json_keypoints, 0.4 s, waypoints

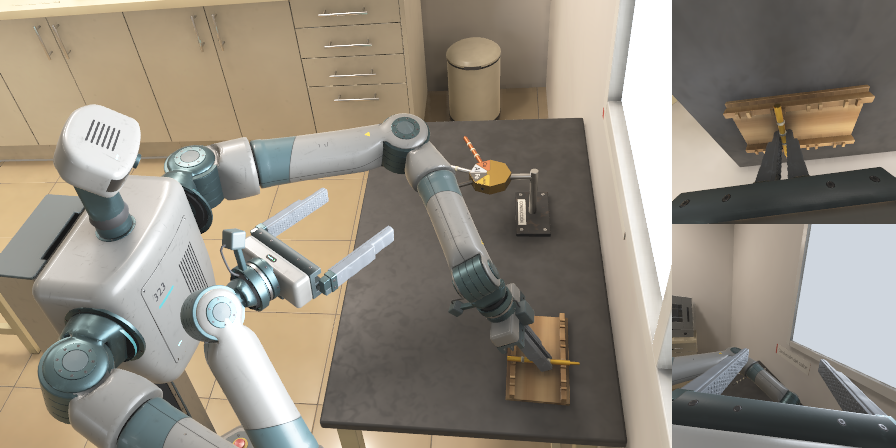R 475 11 530, 53 85 -7, 85 -53 -1, 128. L 765 152 27, 50 -2 -86, -5 100 -5, 9. Camera 756 -731 1257, -28 68 -68, 96 25 -15
{"right": {"points": [411.5, -90.6, 538.6, 411.7, 50.1, 530.5, 537.5, -27.9, 529.4]}, "left": {"points": [705.0, 154.1, 130.8, 764.5, 166.2, 26.3, 765.9, 137.4, 27.7]}}

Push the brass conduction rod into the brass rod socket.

{"right": {"points": [411.6, -90.6, 538.6, 411.7, 50.2, 530.5, 537.5, -27.8, 529.4]}, "left": {"points": [697.2, 164.3, 188.2, 757.6, 173.3, 84.5, 759.5, 153.5, 85.8]}}
